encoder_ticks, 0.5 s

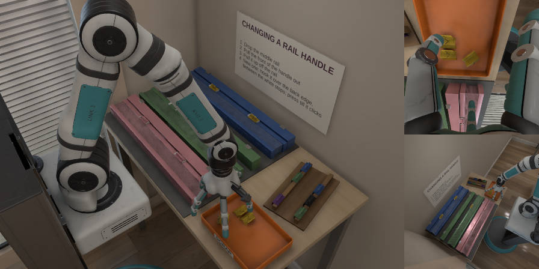R joints 24 15 139 -1 27 -153, 372 -139 41, -1 0 -100, -65 76 0, 158, tips 0 -87 147, 113 -36 129, 52 71 147, -51 71 147, -112 -37 129. Torso joints 749. Base. Camera -37 -654 942, 41 60 -68, 81 -58 -3
2319,2214,3628,2040,2352,302,158,0,-87,147,113,-36,129,52,71,147,-51,71,147,-112,-37,129,749,0,0,2048

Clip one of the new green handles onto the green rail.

2343,2263,3523,2060,2411,326,124,0,-72,147,113,-37,129,39,55,147,-40,54,147,-113,-37,129,749,0,0,2048
